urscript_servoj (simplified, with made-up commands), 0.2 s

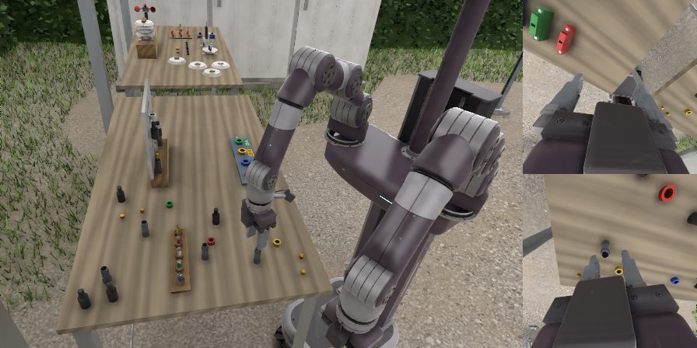R joints -13 43 14 97 0 27 14, 459 -94 90, -1 -1 -100, 0 -100 1, 42. L joints 11 47 4 86 0 43 -11, 524 279 148, 0 0 -100, 0 -100 0, 94. Torso joints 803. Base. Camera 888 442 815, -50 -63 -59, -81 58 8
right: servoj([-0.2347, 0.7468, 0.2423, 1.6926, -0.0066, 0.4712, 0.2401])
right: rq_move(141)
left: servoj([0.1910, 0.8169, 0.0723, 1.5064, 0.0000, 0.7459, -0.1911])
left: rq_move(0)
set_torso([0.803])
set_base([0.000, 0.000, 0.0000])

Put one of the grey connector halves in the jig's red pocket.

right: servoj([-0.2533, 0.7589, 0.2436, 1.6819, 0.0037, 0.4675, 0.2500])
